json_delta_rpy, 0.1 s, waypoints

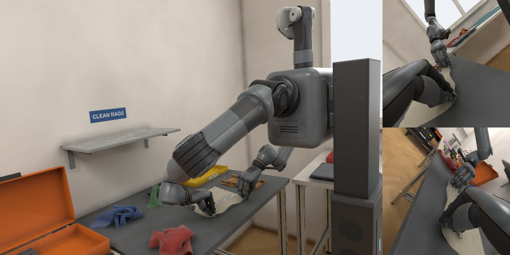R 330 -34 24, 22 15 -96, 15 97 19, 0, tips 15 43 124, 24 49 124, 6 54 126, -13 48 121. L 362 181 25, -4 -44 -90, 7 90 -44, 0, tips 16 -41 124, 24 -54 126, 6 -51 127, -13 -48 121. Base. Camera -297 927 502, 69 -71 -13, -72 -69 -8

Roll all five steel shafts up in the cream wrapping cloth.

{"right": {"position": {"x": 10.4, "y": -0.1, "z": 18.3}, "rotation": {"roll": 1.0, "pitch": 3.6, "yaw": 0.9}, "thumb": {"thumb_x": 6.0, "thumb_y": 33.7, "thumb_z": -17.5}, "index": {"index_x": -1.9, "index_y": -18.1, "index_z": -8.7}, "middle": {"middle_x": 0.0, "middle_y": -13.7, "middle_z": -6.3}, "ring": {"ring_x": 0.4, "ring_y": 0.8, "ring_z": -0.1}}, "left": {"position": {"x": 2.9, "y": -1.3, "z": 6.3}, "rotation": {"roll": -0.4, "pitch": 0.2, "yaw": -0.2}, "thumb": {"thumb_x": 5.2, "thumb_y": -33.5, "thumb_z": -16.3}, "index": {"index_x": -2.1, "index_y": 22.2, "index_z": -9.5}, "middle": {"middle_x": 0.0, "middle_y": 13.1, "middle_z": -7.3}, "ring": {"ring_x": -0.6, "ring_y": -0.6, "ring_z": -0.2}}}
